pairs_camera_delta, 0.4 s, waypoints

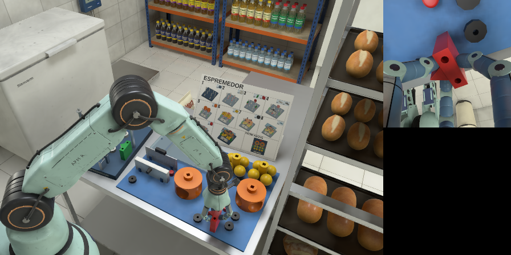R 81 307 1091, 0 75 66, 14 66 -74, 21, tips 0 -17 144, 18 10 145, -16 7 144. Base. Camera 1022, 1 -75 -66

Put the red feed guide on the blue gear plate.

position x=-3 y=-24 z=-16 rotation rx=+0.0 ry=-2.9 rz=-2.5 grip=-15 thumb thumb_x=+0 thumb_y=+18 thumb_z=-10 index index_x=-27 index_y=-16 index_z=-18 middle middle_x=+24 middle_y=-10 middle_z=-14
